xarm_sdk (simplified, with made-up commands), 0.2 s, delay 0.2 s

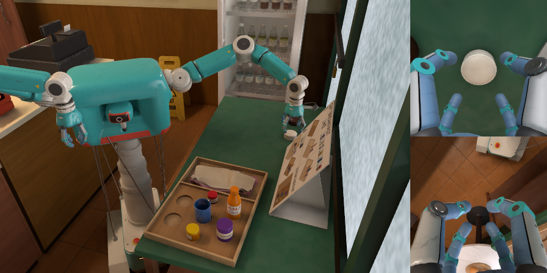R 329 -164 221, 0 -1 -100, 54 84 -1, 32, tips 0 -22 123, 23 0 123, 0 23 123, -23 0 123. L 257 745 56, -1 1 -100, 92 39 -1, 76, tips 0 45 123, 45 0 123, 0 -45 123, -45 0 123. Base. Camera 1353 46 841, -81 21 -55, 27 96 -3
right.set_servo_cartesian([328.9, -163.9, 221.1, -179.7, 0.3, 147.2])
right.set_gripper_position(218)
right.move_thumb(0.0, -22.5, 122.8)
right.move_index(23.0, 0.0, 123.0)
right.move_middle(0.0, 23.2, 123.2)
right.move_ring(-22.9, 0.0, 122.8)
left.set_servo_cartesian([256.8, 745.2, 56.2, -179.7, -0.6, 113.1])
left.set_gripper_position(514)
left.move_thumb(0.0, 44.7, 122.7)
left.move_index(44.9, 0.0, 122.8)
left.move_middle(0.0, -44.9, 123.3)
left.move_ring(-45.2, 0.0, 123.2)
base.move(0.0, 0.0, 0.0)

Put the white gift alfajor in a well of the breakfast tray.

right.set_servo_cartesian([329.1, -163.8, 221.1, -179.7, 0.3, 147.2])
right.move_index(23.5, 0.0, 123.6)
right.move_middle(0.0, 23.1, 123.3)
right.move_ring(-23.5, 0.0, 122.9)
left.set_servo_cartesian([256.7, 745.3, 24.8, -179.3, -0.1, 113.1])
left.set_gripper_position(517)
left.move_thumb(0.0, 44.9, 122.7)
left.move_index(44.8, 0.0, 122.9)
left.move_middle(0.0, -45.3, 123.3)
left.move_ring(-45.7, 0.0, 123.1)
base.move(-0.1, 0.0, 0.0)
